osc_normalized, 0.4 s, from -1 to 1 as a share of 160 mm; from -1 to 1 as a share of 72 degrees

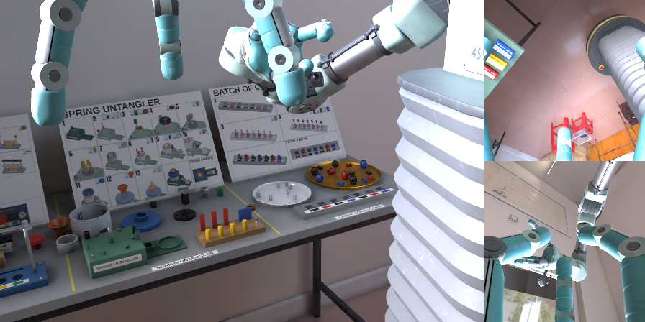R 373 -3 483, -18 97 14, -8 -16 98, 33, tips 0 -25 147, 21 12 147, -21 12 147. L 538 261 497, 0 0 -100, 0 -100 0, 142, tips 0 82 147, 71 -41 147, -71 -41 147. Base. Camera 536 581 553, -12 -93 -34, -99 15 -5

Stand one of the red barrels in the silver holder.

[0.467, -0.487, -0.012, 0.226, 0.171, -0.340, 0.53, 0.000, 0.000, 0.000, 0.000, 0.000, 0.000, 0.000, 0.000, 0.000, -0.001, -0.002, 0.000, 0.000, 0.000, 0.000, -1.00, 0.000, 0.000, 0.000, 0.000, 0.000, 0.000, 0.000, 0.000, 0.000, 0.000, 0.000, 0.000]
